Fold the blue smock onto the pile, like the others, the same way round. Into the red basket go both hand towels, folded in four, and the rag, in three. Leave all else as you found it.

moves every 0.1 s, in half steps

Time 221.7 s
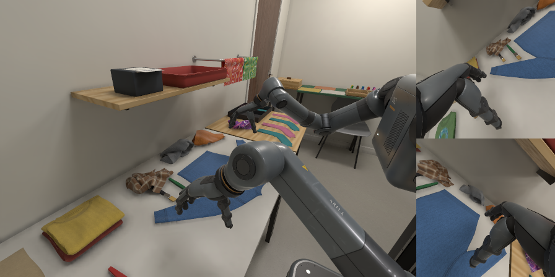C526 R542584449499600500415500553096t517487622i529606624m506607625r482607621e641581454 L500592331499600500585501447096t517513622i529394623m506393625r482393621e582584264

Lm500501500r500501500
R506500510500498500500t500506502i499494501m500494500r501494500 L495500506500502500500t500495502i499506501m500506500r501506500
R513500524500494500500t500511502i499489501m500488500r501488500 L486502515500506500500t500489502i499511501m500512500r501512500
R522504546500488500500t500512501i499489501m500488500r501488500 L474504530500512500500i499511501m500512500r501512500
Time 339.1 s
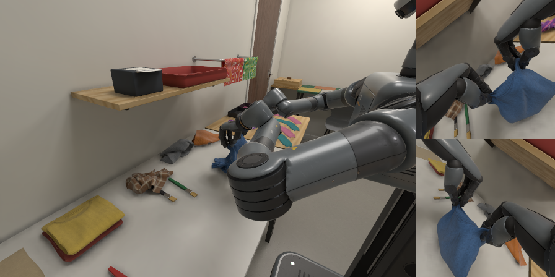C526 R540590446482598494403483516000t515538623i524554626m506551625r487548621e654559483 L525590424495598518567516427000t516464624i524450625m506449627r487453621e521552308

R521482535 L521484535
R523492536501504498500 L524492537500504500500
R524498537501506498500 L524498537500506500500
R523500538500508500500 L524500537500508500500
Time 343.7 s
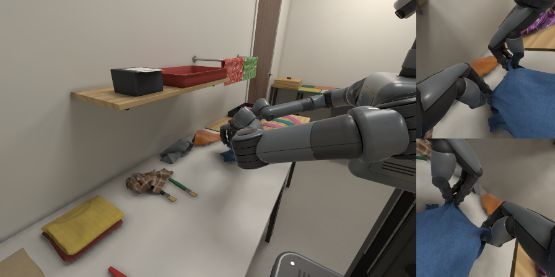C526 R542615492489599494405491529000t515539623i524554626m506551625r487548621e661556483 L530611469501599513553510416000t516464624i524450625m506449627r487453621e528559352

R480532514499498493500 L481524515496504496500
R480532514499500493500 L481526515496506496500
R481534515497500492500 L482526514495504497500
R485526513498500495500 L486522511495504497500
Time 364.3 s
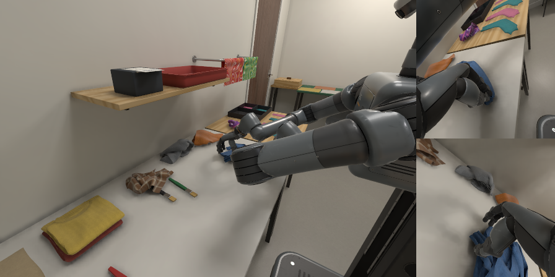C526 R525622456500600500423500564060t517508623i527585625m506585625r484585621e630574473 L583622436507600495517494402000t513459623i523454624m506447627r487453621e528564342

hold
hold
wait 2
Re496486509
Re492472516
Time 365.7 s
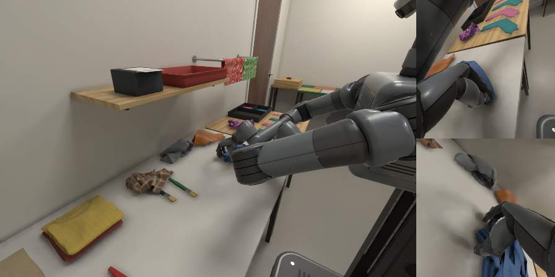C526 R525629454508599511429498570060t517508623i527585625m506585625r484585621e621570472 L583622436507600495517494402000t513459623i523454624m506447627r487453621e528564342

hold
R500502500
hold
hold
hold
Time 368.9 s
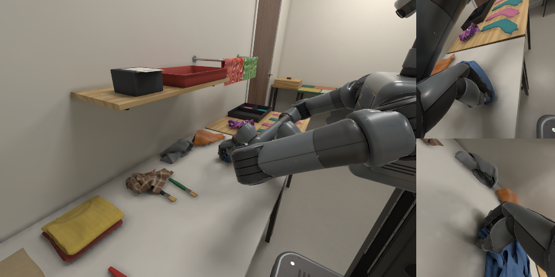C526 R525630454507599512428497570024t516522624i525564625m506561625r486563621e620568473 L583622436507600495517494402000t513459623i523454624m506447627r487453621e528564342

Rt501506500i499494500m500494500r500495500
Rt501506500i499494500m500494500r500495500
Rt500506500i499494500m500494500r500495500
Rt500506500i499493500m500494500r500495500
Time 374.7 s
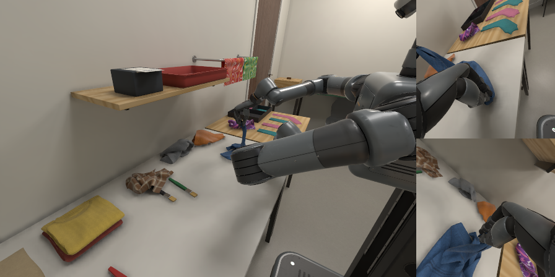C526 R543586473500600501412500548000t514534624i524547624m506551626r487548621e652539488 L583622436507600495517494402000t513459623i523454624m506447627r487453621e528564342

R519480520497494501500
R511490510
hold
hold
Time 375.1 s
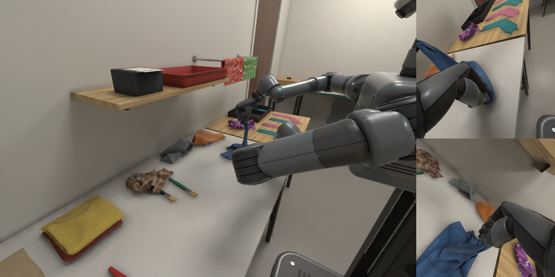C526 R545584475500600500411500546000t514534624i524547624m506551626r487548621e656536488 L583622436507600495517494402000t513459623i523454624m506447627r487453621e528564342

hold
hold
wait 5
R504490504500498500500 L496492494500498500500
R510480512 L491480487501496503500
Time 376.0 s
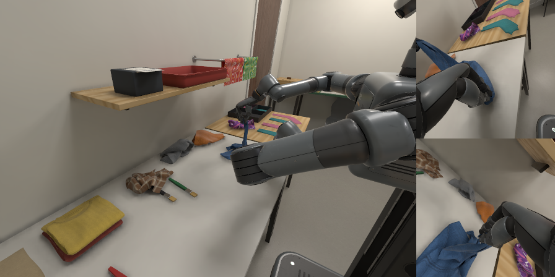C526 R546583476500600500411500545000t514534624i524547624m506551626r487548621e657535488 L582621435507600495518494402000t513459623i523454624m506447627r487453621e527564342

R519468520500496500500 L482470478501496503500
R524460528500494500500 L477462473503494504500
R528460534500494500500 L475462470502492505500
R528464538498494499500 L475464465502492505500
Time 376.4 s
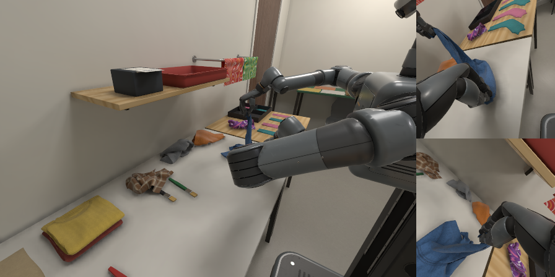C526 R551575482500600500409500542000t514534624i524547624m506551626r487548621e663528487 L577613430504600497523497403000t513459623i523453624m506447627r487453621e524561336

R528474543499492497500 L473466464503492504500e483476463
R529484545501492498500 L472470462503492504500
R525500548500492500500 L468478460502492505500
R518516549500492500500 L468486457500490504500
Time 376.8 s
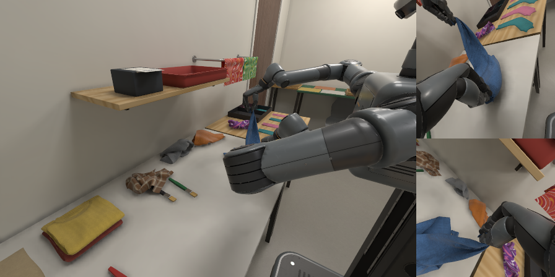C526 R557573492500600500407500537000t514534624i524547624m506551626r487548621e670522484 L571608421501600500529500404000t513459623i523453624m506447627r487453621e521557327

R510532547500492500500 L468494455500490504500
R505540545500492500500 L468500455499490502500
R501546538500492500500 L467504455500488500500
R497544532500494500500 L472504457500490500500
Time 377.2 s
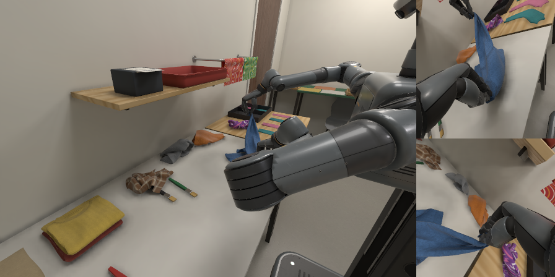C526 R557582501500600500405500531000t514534624i524547624m506551626r487548621e671524484 L564607412500600500537500407000t513459623i523454623m506447627r487453621e521555315

R497538523 L484502470500494500500e533558443
R497528514502498501500 L485502477500494500500e574624436
R497526510 L483504476500492500500e594632441
R497524510 L482506473499492502500e596608454
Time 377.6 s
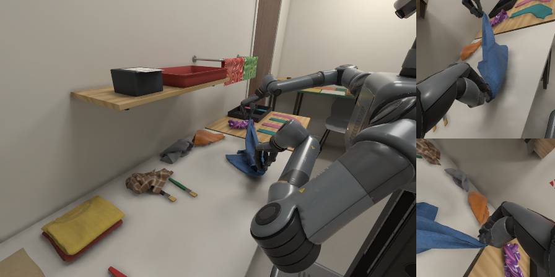C526 R557589504500600500405500530000t514534624i524547624m506551626r487548621e669527485 L560608406501600501541500409000t513459623i523454623m506447627r487453621e534574302

R495534511 L478508472499492502500e616604459
R495548515 L474512463500488500500e644602462
R495556515 L475522456497484501500e624568461
R494556513 L478532458499484502500e574522458
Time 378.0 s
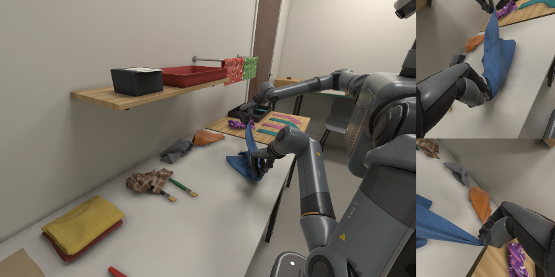C526 R555599507500600500405500530000t515534624i524547624m506551626r487548621e667532486 L555611398501600500549500413000t513458623i523454623m506446628r487453621e560593293

R495556511 L484542465499484502500e538498459
R493556510t505528489i499487494m500490494 L487548471499486502500
R496550509t505532487i499485493m500489494 L493544479500488500500
R497538505t506536484i499482491m500487493e488516501 L496534485500492500500
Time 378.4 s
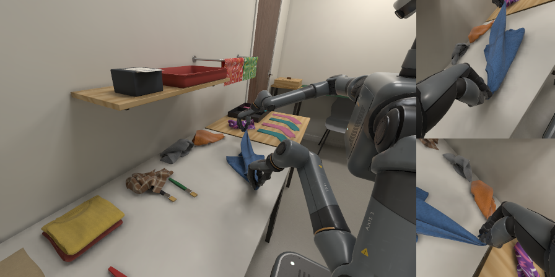C526 R554610509500600500405500530000t515534624i524548624m506551626r487548621e664539486 L552620393500600500558500418000t513454621i523457622m506444628r487453621e567592285

R498520504t507539481i498480490m500486492 L499520493t510467480
Rt508542478i498477488m500485491 L502508496500498500500
Rt508544476i498476487m500484491
hold
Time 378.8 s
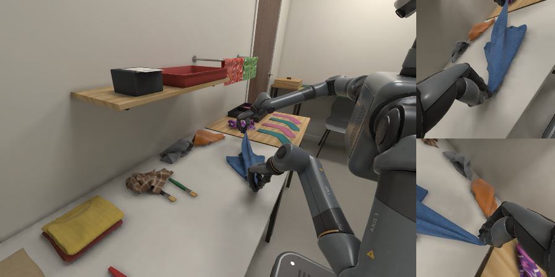C526 R554612509500600500405500530000t515535624i524548624m506551626r487548621e663540487 L552622392500600500559500419000t513453621i523457622m506444628r487453621e569592283

hold
hold
hold
hold
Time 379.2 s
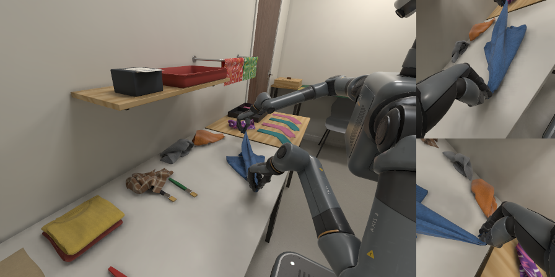C526 R554612509500600500405500530000t515535624i524548624m506551626r487548621e663540487 L552622392500600500559500419000t513453621i523457622m506444628r487453621e569592283

hold
hold
hold
hold
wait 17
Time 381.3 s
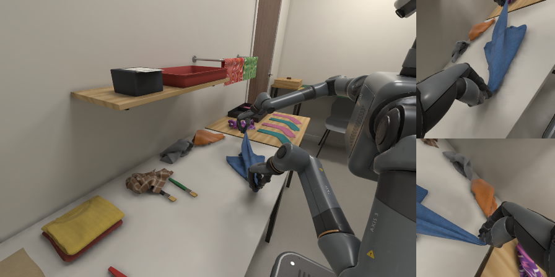C526 R554612509500600500405500530000t515535624i524548624m506551626r487548621e663540487 L552622392500600500559500419000t513453621i523457622m506444628r487453621e569592283

R500494500 L497488505502500501500
R501490498 L495472511503500504500
R501484498 L493456519504500504500
R501482498 L493444523506500505500
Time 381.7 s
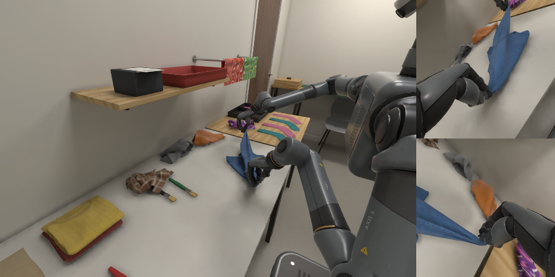C526 R554610509500600500405500530000t514535624i524548624m506551626r487548621e664539487 L551615395498600503559504419000t513454621i523457622m506444628r487453621e567592286

R501480498 L492440525508500506500e498520535
R502480496 L489440526509502504500e544544551
R503480495 L486440524509500504500e575554566
R502482496 L485440522508500506500e571546573
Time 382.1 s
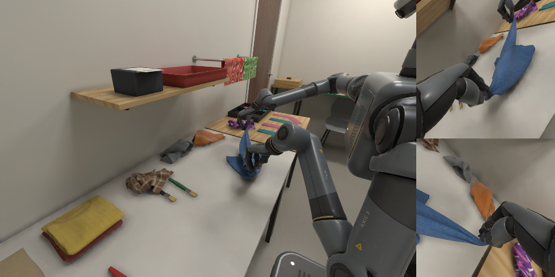C526 R554606508500600500405500530000t514535624i524548624m506551626r487548621e665537487 L548603400494599509558511420000t513454621i523457622m506444628r487453621e574600296

R501482498 L485442522507500508500e550532571
R499482497t508541479i498478488m500484491 L483442521508500506500e527520567
R497482496t507535484i499482491m500487493 L480442519508500506500e510512561
R499482497t506528489i499486493m500489494 L478442518508500506500e497506556
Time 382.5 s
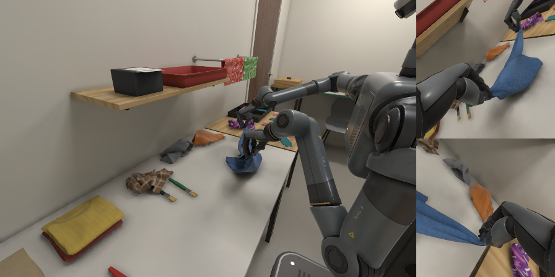C526 R554603508500600500405500530000t514535624i524548624m506551626r487548621e665535487 L544590404489598515557518420000t513454621i523457622m506444628r487453621e581605311

R500480500t505523492i499488495m500490495 L476442517508500506500e482502549
R502480501501500503500 L474444516508500506500e468498542
R500482500 L474444516508500506500e444490528
R501484498501500503500 L472444515508500506500e438484525
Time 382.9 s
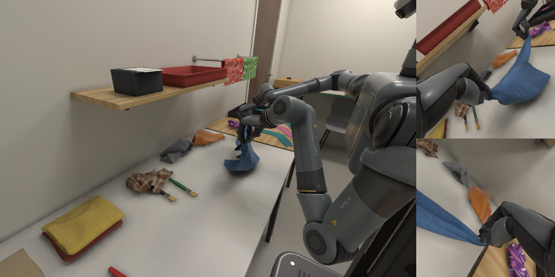C526 R554598508498600501405498530000t514535624i524548624m506551626r487548621e666533486 L539578408485597521556526421000t513454621i523457622m506444628r487453621e574604320

R501482498500500504500 L471444514508500506500e451484532
R501484498500500504500 L471446517508500506500e452482530
R500482500 L472444520508500506500i499517490e444478524
R500482500501498503500 L471446519508500506500e446476524
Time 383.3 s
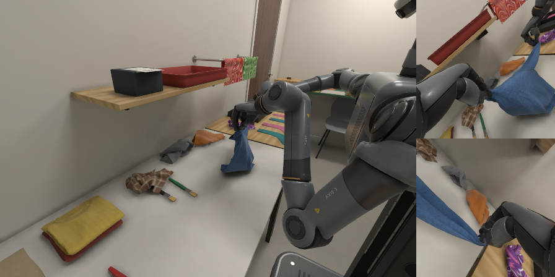C526 R554595508496600501405495530000t514535624i524548624m506551626r487548621e667531486 L532566412481595526555532423000t513454621i523457622m506444628r487453621e563600326

R500482500503498504500 L467448517508500506500e459478529
R500482500503500504500 L467448517508500506500e468478533
R502482501 L469446518508500506500
R503482499500500504500 L468448520508498506500
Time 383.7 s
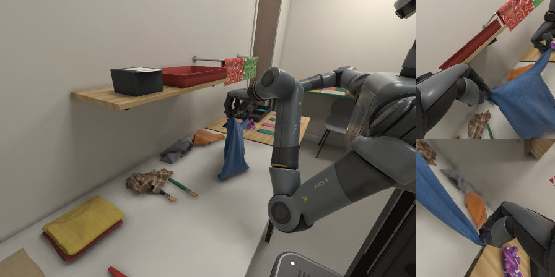C526 R554591508493600503405493530000t514535624i524548624m506551626r487548621e669529486 L525554417477592531554539425000t513454621i523457622m506444628r487453621e554595333

R500482500502500505500 L468450520508498506500
R500482500502500505500 L466450519510498507500e465472516
R500482500501500507500 L464452518510498507500e464472509
R499482502501500507500 L462454519510498507500
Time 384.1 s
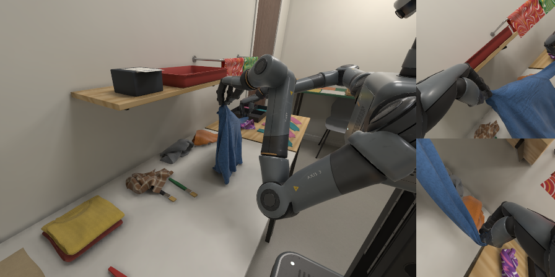C526 R554587508488599504405488530000t514535624i524548624m506551627r487548621e671527485 L517544421472589537553546429000t513454621i523457622m506444628r487453621e547589338

R497484505503500508500 L460454518510498507500
R497484505503500508500 L460454518510498507500
R497484505503500508500 L458456517510498507500
R497486505502500505500 L457458515510498507500
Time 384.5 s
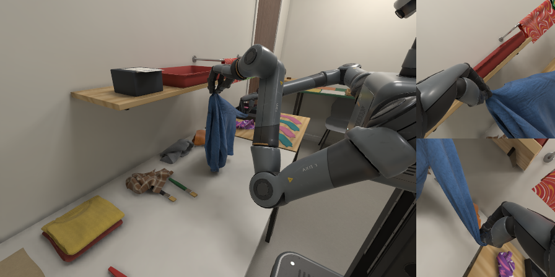C526 R553584509483598506406482529000t514535624i524548624m506551627r487548621e672526484 L508534425468585542551553433000t513454621i523457622m506444628r487453621e543584342

R497488505502500505500 L465466512508498506500
R497490505 L476476508506498505500
R501496503501500503500t505526490i499487494 L487486505
hold
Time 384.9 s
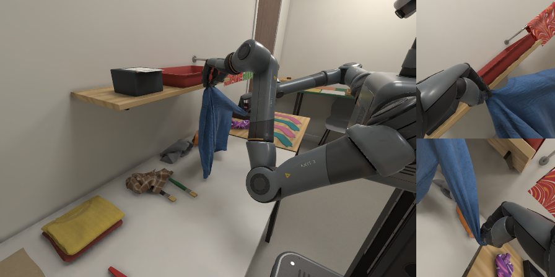C526 R553582510480598506407479530000t514535624i524548624m506551627r487548621e673525484 L504530427465582545550557435000t513454621i523457622m506444628r487453621e540581344

Rt506530488i499485493m500488494
Rt506534485i499482491m500487493
Rt507537482i498480490m500486492
Rt508540480i498478488m500485491
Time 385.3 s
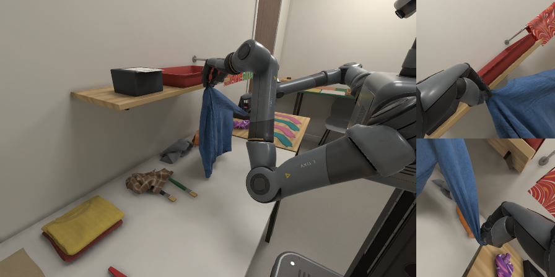C526 R553582510480598506407479529000t514536624i524548624m506551627r487548621e673525484 L504530427465582545550557435000t513454621i523457622m506444628r487453621e540581344

Rt508542477i498476487m500484490
Rt509543476i498475486m500483490
hold
hold
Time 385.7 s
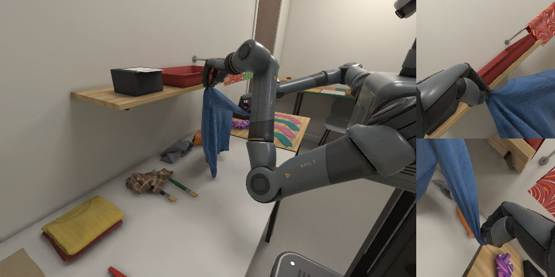C526 R553582510480598506407479529000t514536624i524549624m506552627r487548621e673525484 L504530427465582545550557435000t513454621i523457622m506444628r487453621e540581344

hold
hold
hold
hold
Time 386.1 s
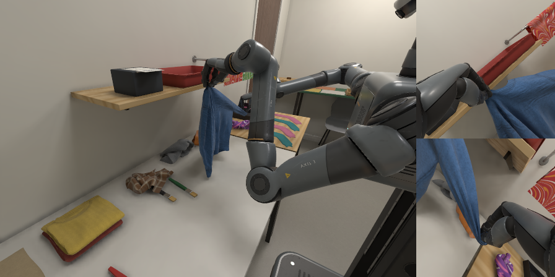C526 R553582510480598506407479529000t514536624i524549624m506552627r487548621e673525484 L504530427465582545550557435000t513454621i523457622m506444628r487453621e540581344

hold
hold
hold
hold
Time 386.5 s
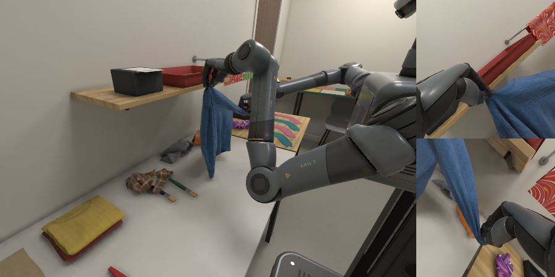C526 R553582510480598506407479529000t514536624i524549624m506552627r487548621e673525484 L504530427465582545550557435000t513454621i523457622m506444628r487453621e540581344

hold
hold
hold
hold
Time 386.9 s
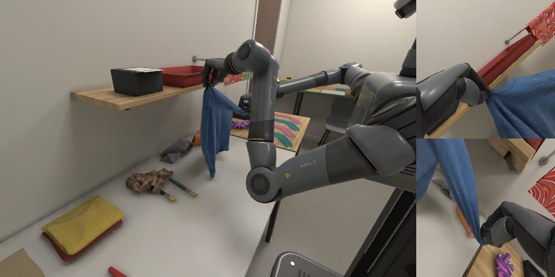C526 R553582510480598506407479529000t514536624i524549624m506552627r487548621e673525484 L504530427465582545550557435000t513454621i523457622m506444628r487453621e540581344

hold
hold
hold
hold
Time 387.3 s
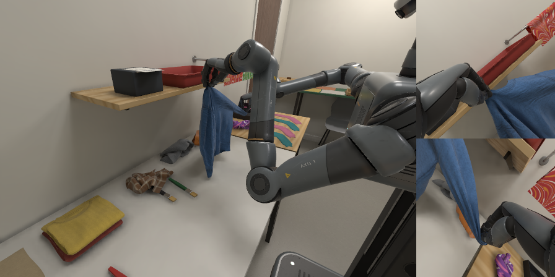C526 R553582510480598506407479529000t514536624i524549624m506552627r487548621e673525484 L504530427465582545550557435000t513454621i523457622m506444628r487453621e540581344

hold
hold
hold
hold
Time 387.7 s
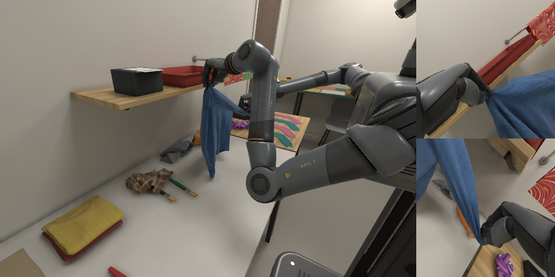C526 R553582510480598506407479529000t514536624i524549624m506552627r487548621e673525484 L504530427465582545550557435000t513454621i523457622m506444628r487453621e540581344

hold
hold
hold
hold
